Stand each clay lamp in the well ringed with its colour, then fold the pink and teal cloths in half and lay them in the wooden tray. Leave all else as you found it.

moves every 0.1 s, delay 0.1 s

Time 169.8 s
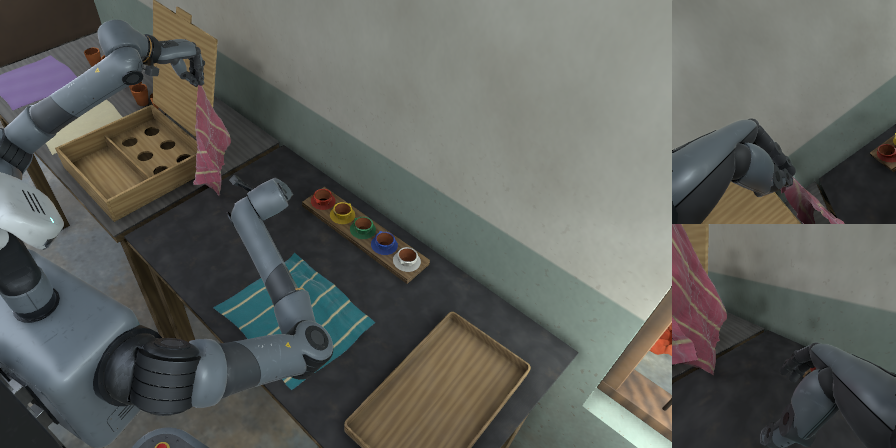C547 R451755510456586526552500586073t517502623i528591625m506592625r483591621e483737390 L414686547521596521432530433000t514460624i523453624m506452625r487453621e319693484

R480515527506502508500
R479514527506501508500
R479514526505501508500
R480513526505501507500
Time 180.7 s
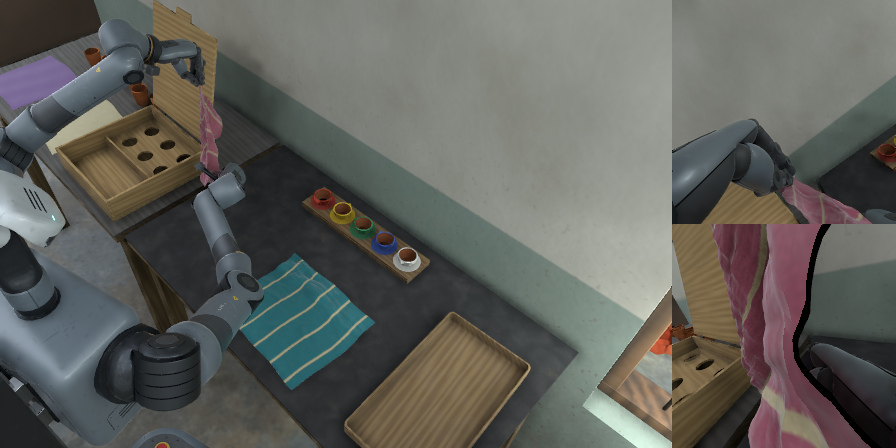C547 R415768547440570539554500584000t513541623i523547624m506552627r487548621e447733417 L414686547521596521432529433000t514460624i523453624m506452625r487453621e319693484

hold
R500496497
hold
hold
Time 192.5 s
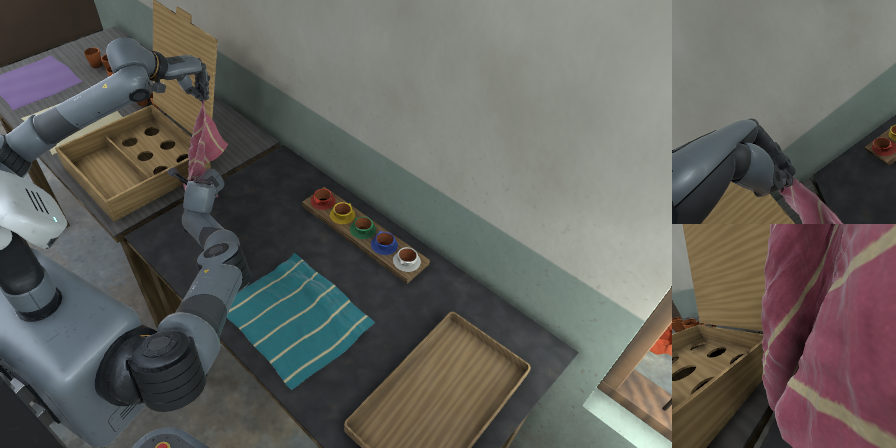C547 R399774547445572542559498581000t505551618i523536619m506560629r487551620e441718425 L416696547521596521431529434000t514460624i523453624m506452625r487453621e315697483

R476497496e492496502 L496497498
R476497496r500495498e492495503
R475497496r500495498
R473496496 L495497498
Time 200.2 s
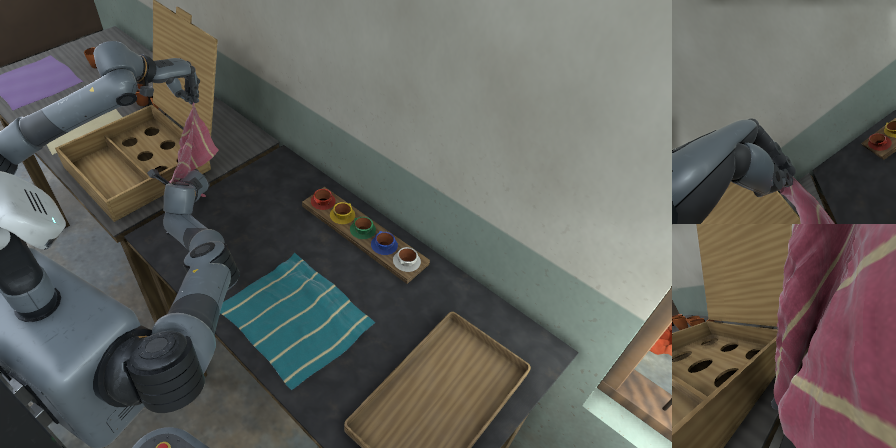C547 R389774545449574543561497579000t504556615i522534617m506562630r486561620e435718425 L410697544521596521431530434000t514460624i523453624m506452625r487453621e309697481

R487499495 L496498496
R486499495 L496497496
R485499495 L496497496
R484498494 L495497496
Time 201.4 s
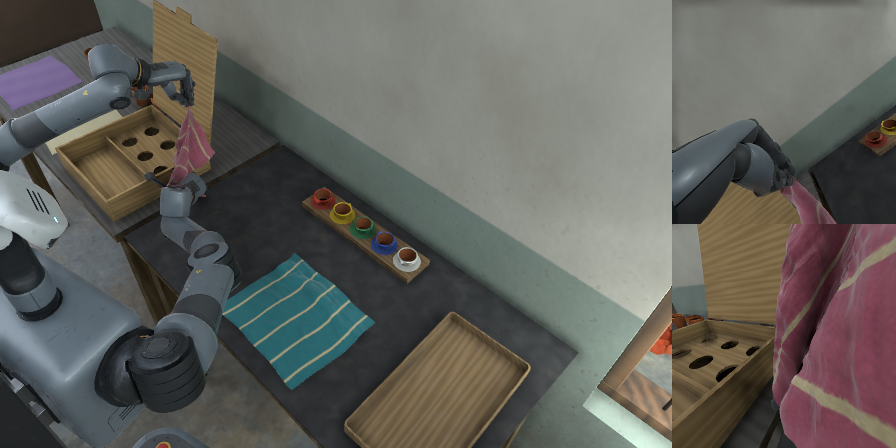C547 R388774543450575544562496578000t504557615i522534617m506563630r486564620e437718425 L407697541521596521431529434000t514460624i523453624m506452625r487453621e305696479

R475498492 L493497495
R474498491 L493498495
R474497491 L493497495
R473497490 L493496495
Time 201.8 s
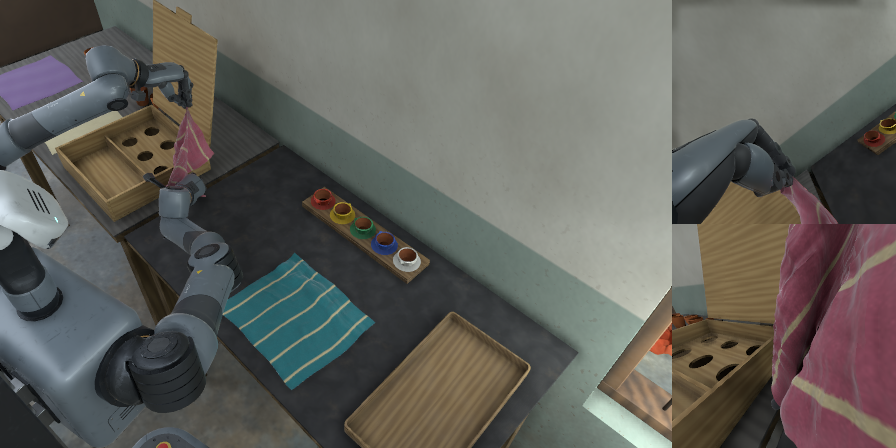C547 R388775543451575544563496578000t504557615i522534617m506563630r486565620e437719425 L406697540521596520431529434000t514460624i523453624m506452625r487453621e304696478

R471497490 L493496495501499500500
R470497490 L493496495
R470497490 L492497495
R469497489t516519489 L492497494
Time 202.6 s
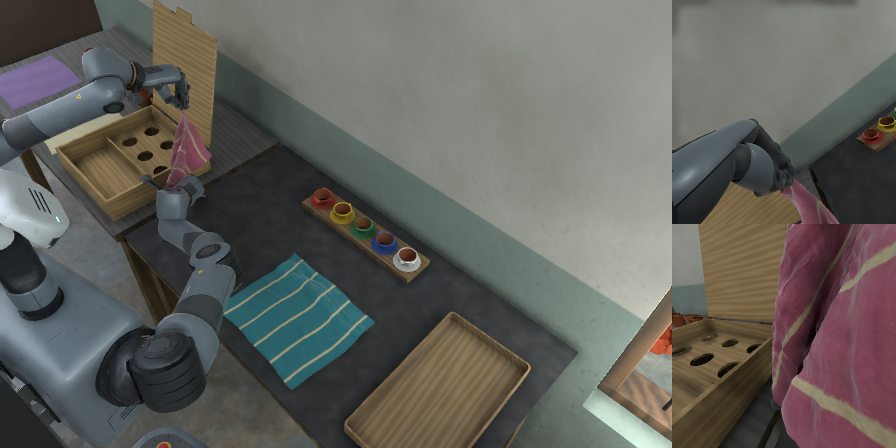C547 R387775542451575544563495577000t504558614i522534617m506564630r486567621e437718424 L404697539520596521431529434000t514460624i523453624m506452625r487453621e301695476

R464497487 L491496494
R464496487r500494499 L491496494500500499500
R464496487r500495499 L491496494
R464497487 L491496494
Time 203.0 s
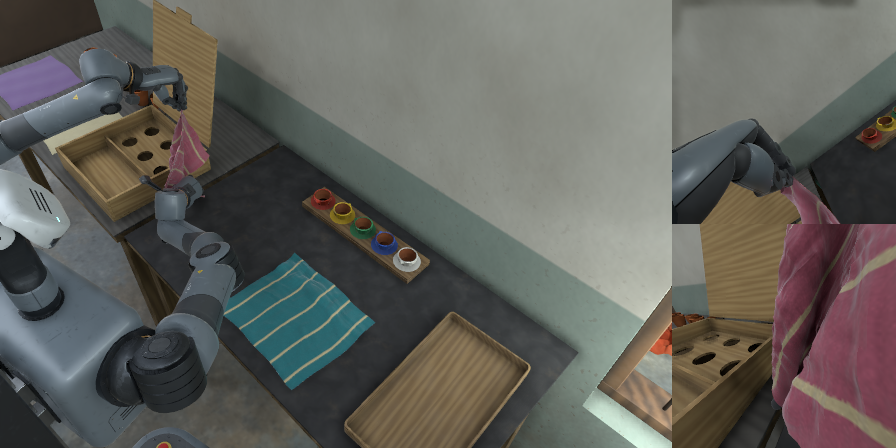C547 R386775541451575545563495577000t504558614i522534617m506564630r486568620e437718424 L403698538521596521431529434000t514460624i523453624m506452625r487453621e300694475

R463497487 L492496494
R463496487r500496499 L492496494
R464496487 L491496494
R464496486 L491495494
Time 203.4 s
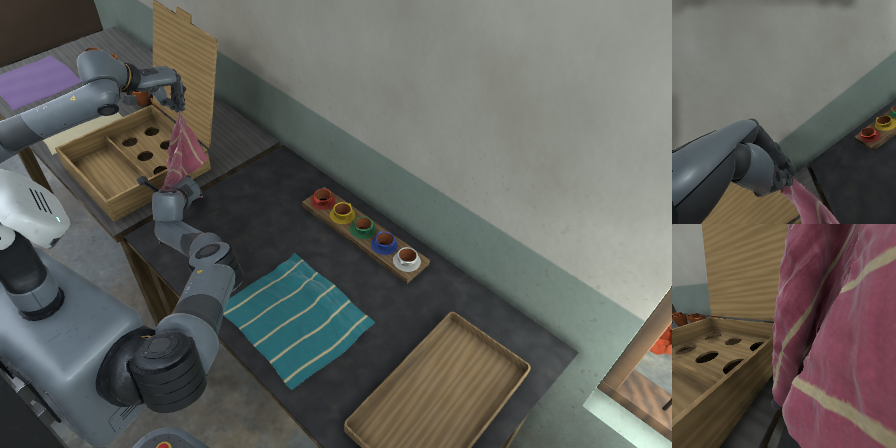C547 R384775540451575545563495577000t504559614i522534617m506564630r485569620e437718424 L402698537521596521431529434000t514460624i523453624m506452625r487453621e298694474

R463496486r500497500 L492495493
R464497486 L492496493
R464497486 L492496494
R464496486 L492496494
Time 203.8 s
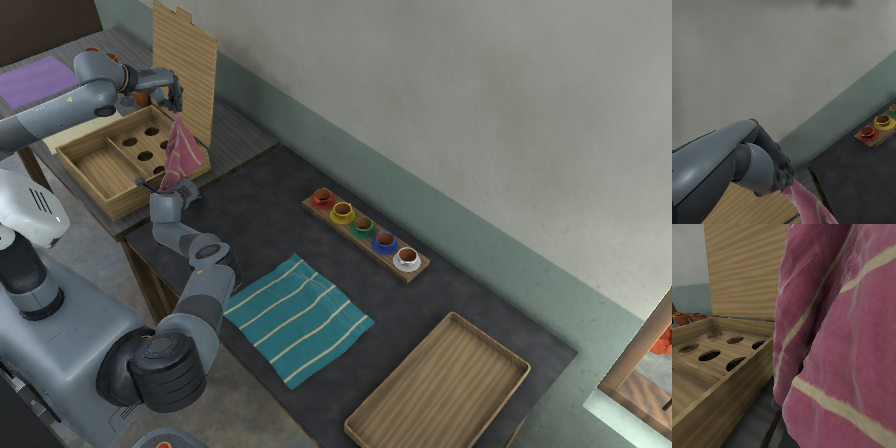C547 R383775540451575545563495577000t504559614i522534617m506564630r485570620e437719424 L401698536521596521431529434000t514460624i523453624m506452625r487453621e297693473

R463496486 L492496494
R464496486 L491496493
R464496486
R464497486 L492495494
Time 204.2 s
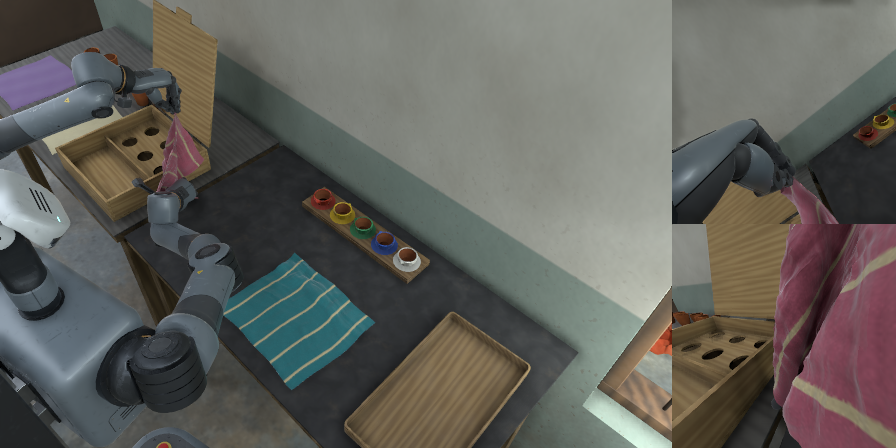C547 R382775539451575545563495577000t504559614i522534617m506564630r485570620e437719424 L400698535521596521431529434000t514460624i523453624m506452625r487453621e295692472

R464497486 L492496494
R465496486 L492496493
R464496485 L492495493
R464496485 L492495494
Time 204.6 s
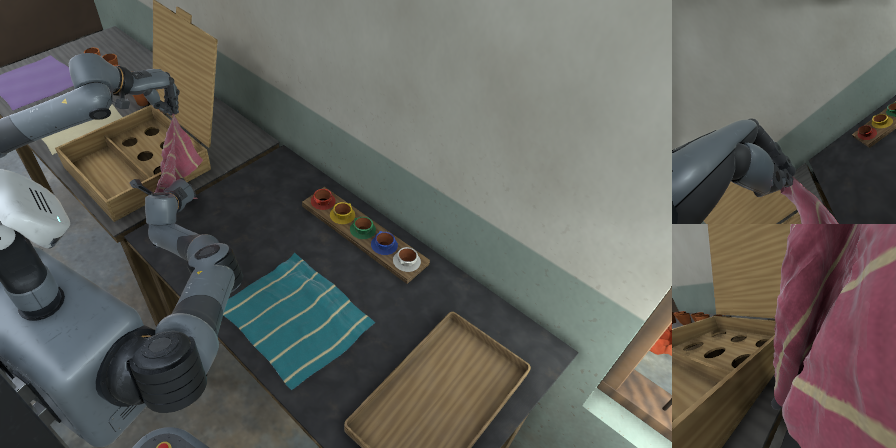C547 R381776538451575545563495577000t504559614i522534617m506564630r485570620e436719424 L399698534520596521431529434000t514460624i523453624m506452625r487453621e294691471

R464497485 L492496494
R465497486 L492496494
hold
R467496487
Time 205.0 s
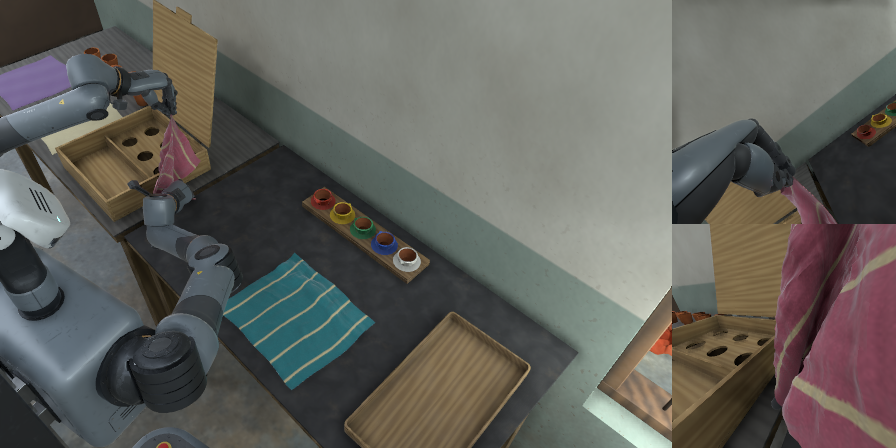C547 R379776537451575545563495577000t504559614i522534617m506565630r485571620e436719424 L398698534521596521431529434000t514460624i523453624m506452625r487453621e293691470

hold
hold
hold
hold
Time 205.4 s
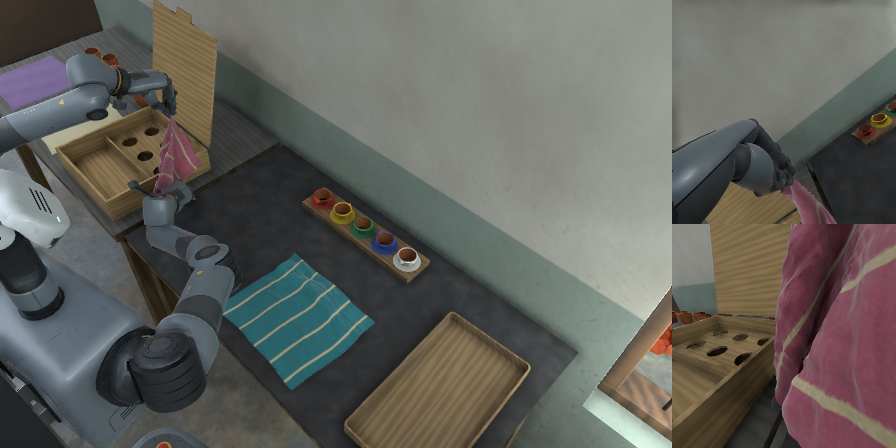C547 R379776537451575545563495577000t504559614i522534617m506565630r485571620e436719424 L398698534521596521431529434000t514460624i523453624m506452625r487453621e292690470

hold
hold
hold
R466496487 L494495495
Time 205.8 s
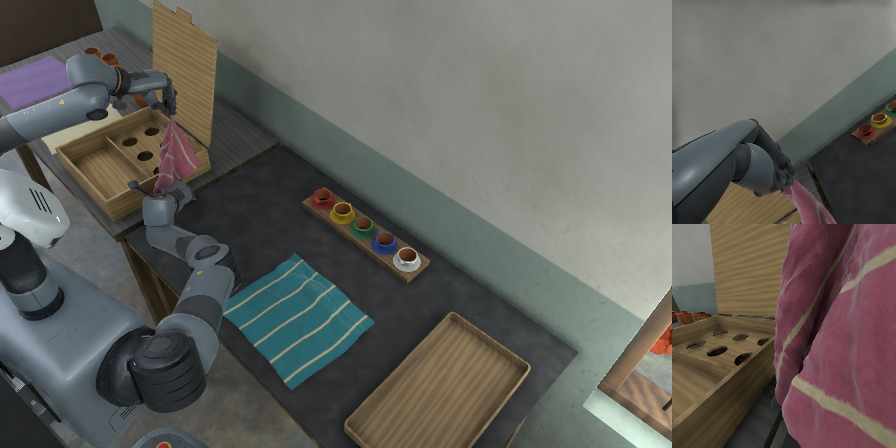C547 R379776537451575545563495577000t504559614i522534617m506565630r485571620e436719424 L398698534521596521431529434000t514460624i523453624m506452625r487453621e292690470

R465496486 L493495494
R464495486 L492496493
R464496486 L492496493
R464496486 L492495494
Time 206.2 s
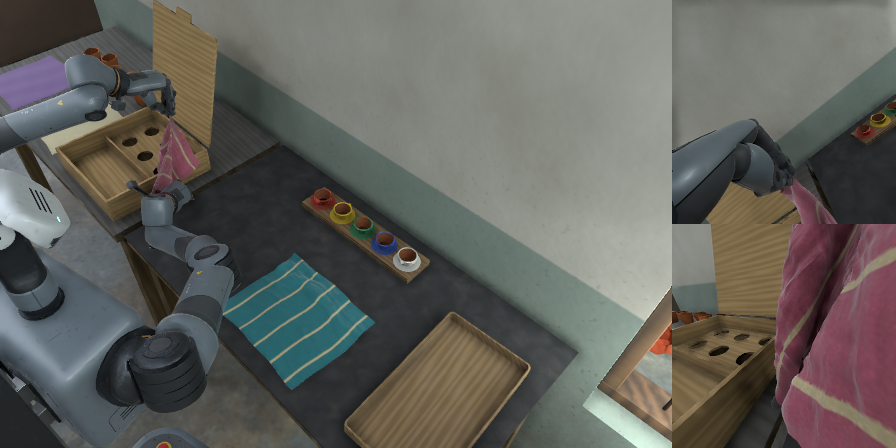C547 R378776537451575545563495577000t504560614i522534617m506565630r485571620e436719424 L397698533520596521431529434000t514460624i523453624m506452625r487453621e292690469

R464496486 L492495494
R464495486 L492495494
R464495486 L492495494
R464495486 L492496493
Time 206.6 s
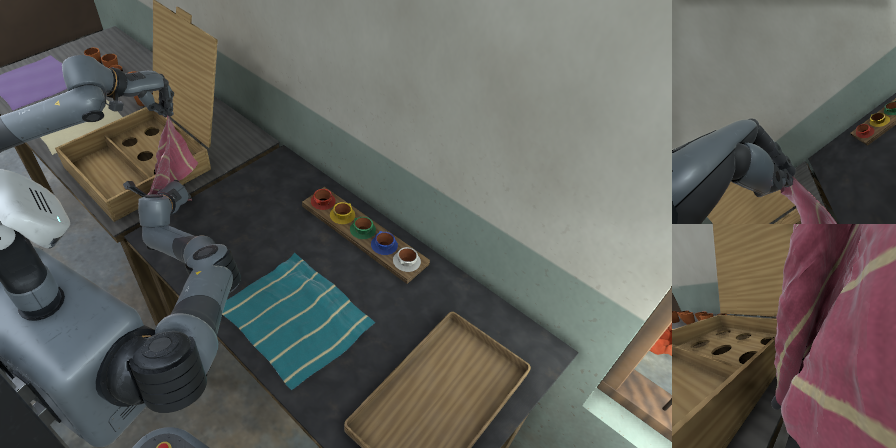C547 R377775536451575545563495577000t504560614i522534617m506565630r485571620e435719424 L396698532521596521431529434000t514460624i523453624m506452625r487453621e290689468

R465496486 L492496493
R465496486 L492495494
R472496488 L493495495
R474497489 L495496495
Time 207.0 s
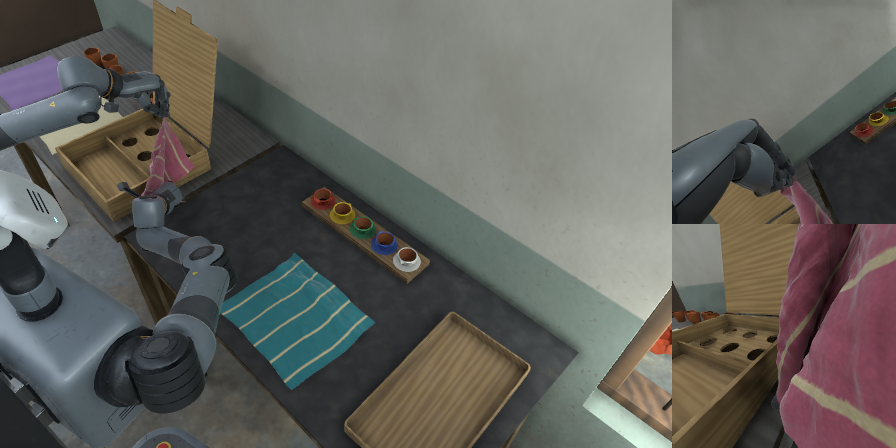C547 R372775535450575544562496578000t504559614i522534617m506565630r485570620e434720424 L394698531521596521431530433000t514460624i523453624m506452625r487453621e289688466

R480497491r500496500 L496497495
Rr500497500 L499497497
R503502500500501500500r500497500 L505499498
R504502500r500496499e501498501 L506499498500501500500
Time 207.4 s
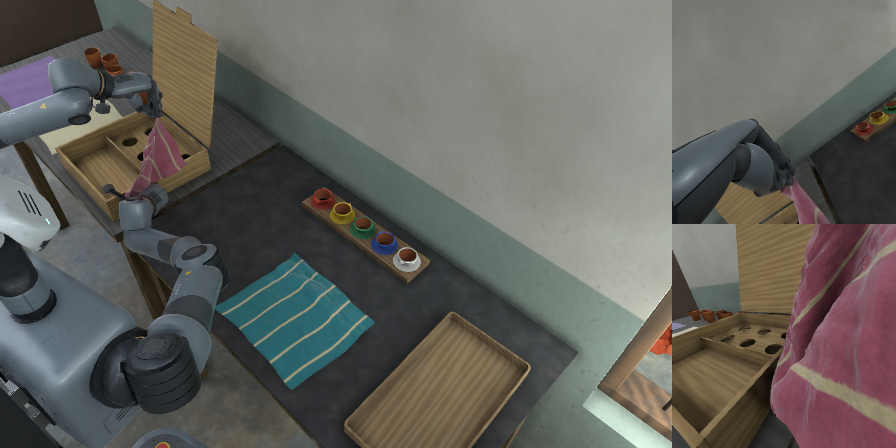C547 R364774532447574542559497581000t505559614i522533617m506564630r486565620e432720425 L390697529521595522432530433000t514460624i523453624m506452625r487453621e287687464

L502498497500501500500
R497501498r500497499 L497497497
R495501497 L496497497
R494501498r500498500 L497498498
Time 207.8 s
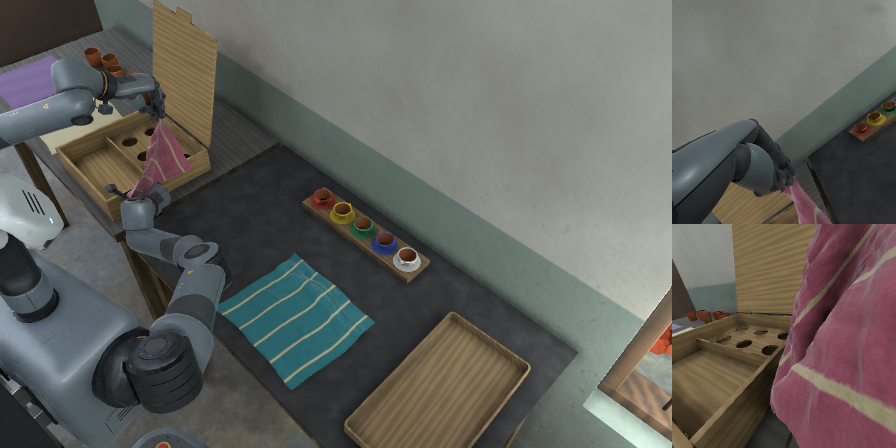C547 R365774532448574542560497580000t505559614i522533617m506564630r486561619e433719425 L392697529521595521431530434000t514460624i523453624m506452625r487453621e287687464

R495502498 L497499498
R495502498 L496498498
R495501498r500498500 L497498498
R495501498 L498498498e498492495
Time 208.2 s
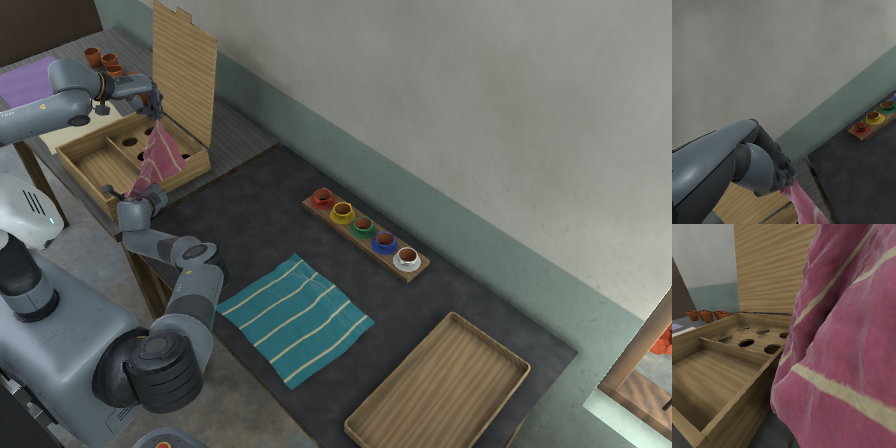C547 R363773531447574542560497580000t505559614i522533617m506564630r486560619e432719425 L390697528521595521431530434000t514460624i523453624m506452625r487453621e286684462

R496502498r500498500 L498498498
R496501498r500498500 L498498497
R496501498 L498498497
R496502498r500498500 L498497498
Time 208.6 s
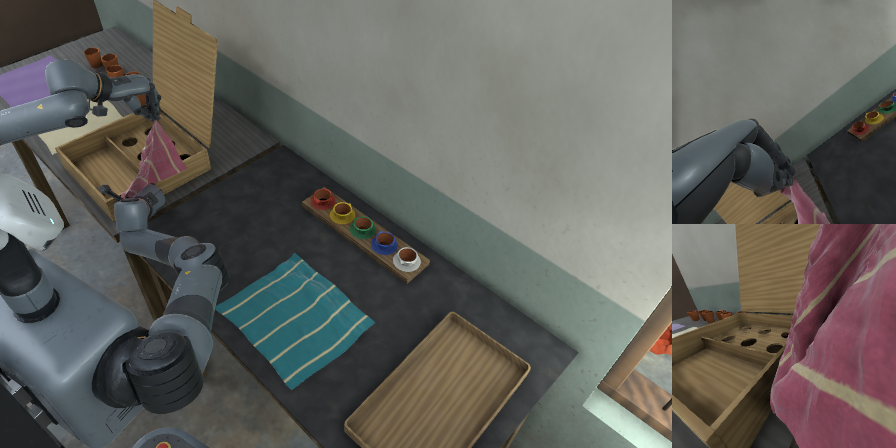C547 R362773530447574542560497580000t505559614i522533617m506564630r486558619e431719425 L389697527521595521431530434000t514460624i523453624m506452625r487453621e285681460

R497502499r500498500 L498498498
R498502499
Rr500498500 L499498499
Rr500498500
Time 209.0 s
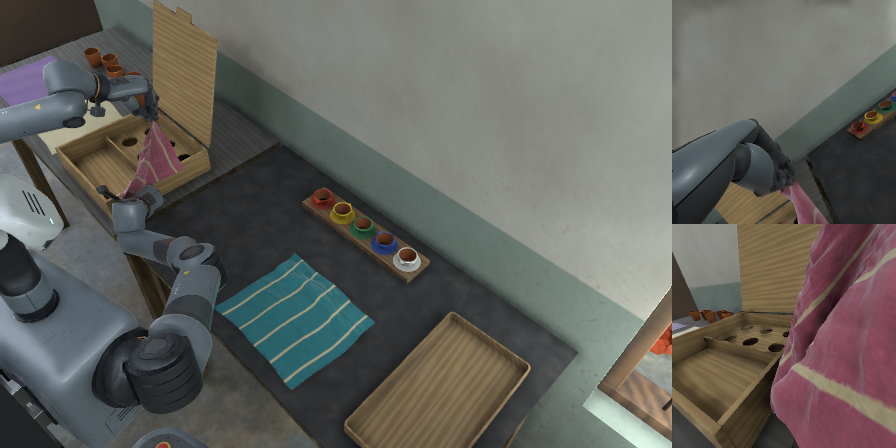C547 R360773530447574542560497580000t505559614i522533617m506564630r487556619e430719425 L388697526521595521431530434000t514460624i523453624m506452625r487453621e284678458

hold
Rr500498499
Rr500498499
hold
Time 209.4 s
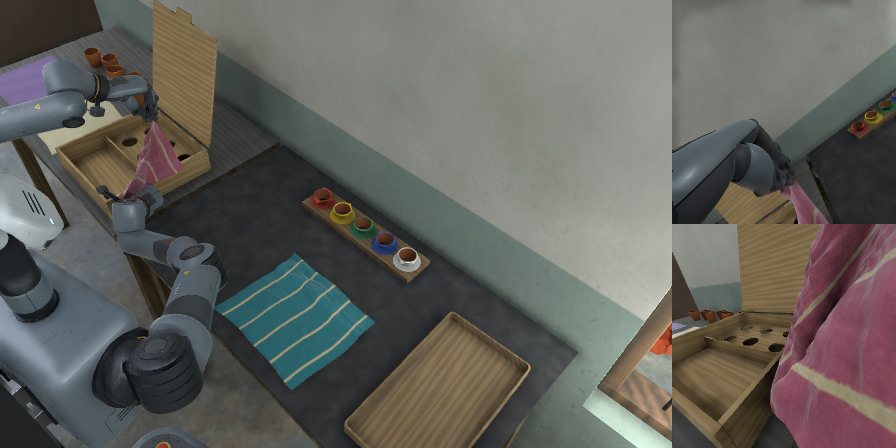C547 R360773530447574542560497580000t505559614i522533617m506564630r487553619e430719425 L388697526521595521431530434000t514460624i523453624m506452625r487453621e284678457

Rr500499500
R501501499 L501498499
R505500497 L503497498
R511499495 L506496498
R519497493r500499500e525495500 L510494497
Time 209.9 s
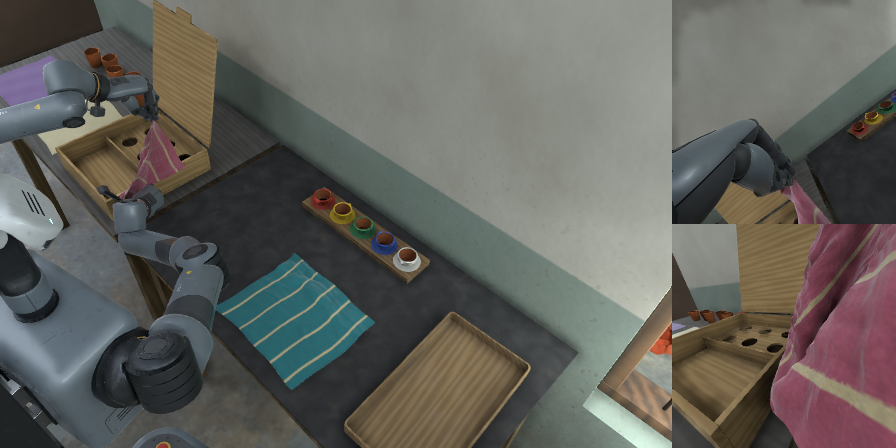C547 R362773529448574543560497580000t505559614i522533617m506564630r487552619e432719425 L389696526521595521431530434000t514460624i523453624m506452625r487453621e284679458

R526494491t515514492i500495497m500475488r500500501e533493499 L513493495
R529493489t511500500i501508503m500485492r499507502e536493497 L515493494
R530493488t512476508i502524507m500499494r499514502e536493495 L515492494
R530492489t510465510i503535508m500509497r499511501e534492494 L515492494
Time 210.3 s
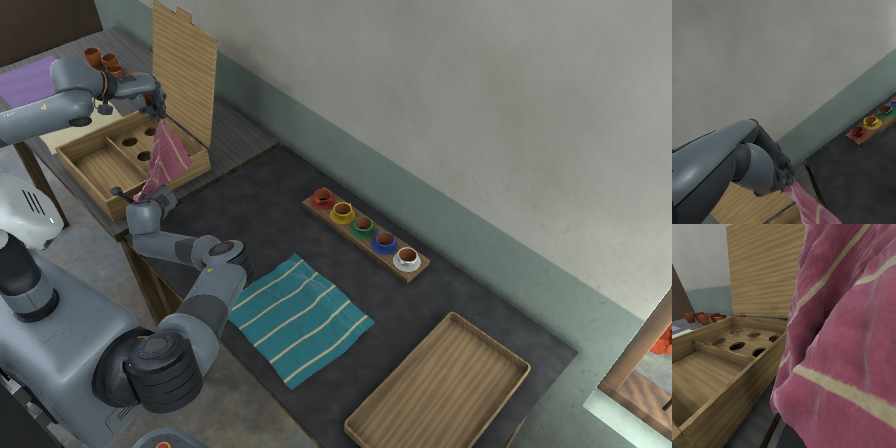C547 R373770525448574543560497580000t506558614i523536618m506563629r487556620e445716424 L395694524521595521431530434000t514460624i523453624m506452625r487453621e288685464

R530491489t508464509i503529505m500511497r499511500e533493492 L514493494
R530491489t509470504i502527501m500508498r499508500e532493490 L514494495
R530491489t503491501i501509500m500501498e530492489 L514494495
R528492490t500501499i500502500e527492489 L514495495
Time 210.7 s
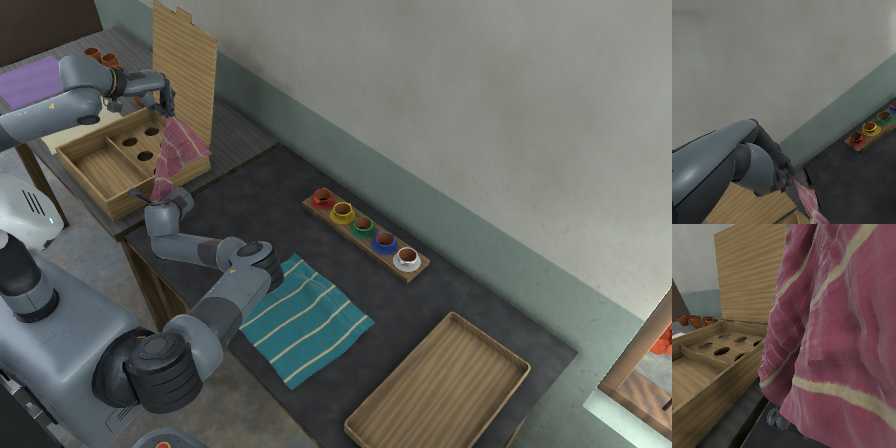C547 R386766520448574543560496580038t518518624i526573624m506572625r485570621e460713421 L401691522521595521431530434000t514460624i523453624m506452625r487453621e294689470

R524493491i500496500e522494490 L512496495
R517495493t499507499i500501500r500497500e516495492 L508497497
R510497496t500511499i500499500m500499500e510495495 L504498498
R504498499t501516497i500495499m500497499 L502499499
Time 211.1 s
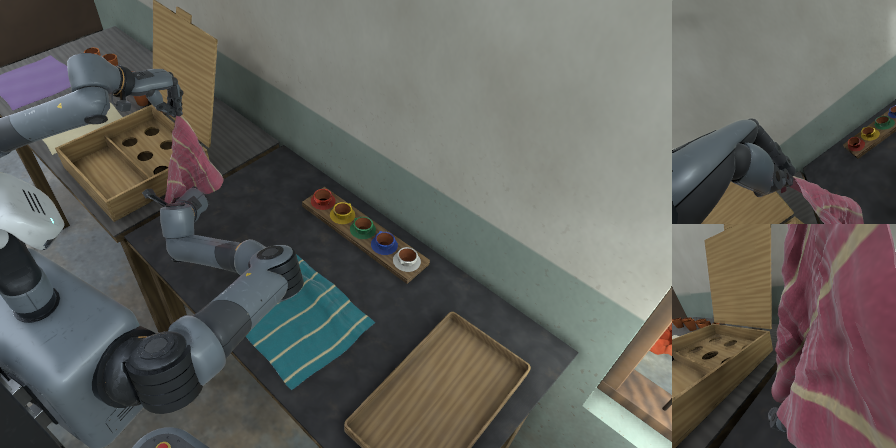C547 R395763516448574543560496580031t517524623i526573624m506571624r485570621e469710416 L406689520521596521431530434000t514460624i523453624m506452625r487453621e298690474

Rt502517496i499492499m500496499
Rt501509498i500495499r500498500
Rt500500501i500499500m500498500r500497500
R500500499t499495502r500497500
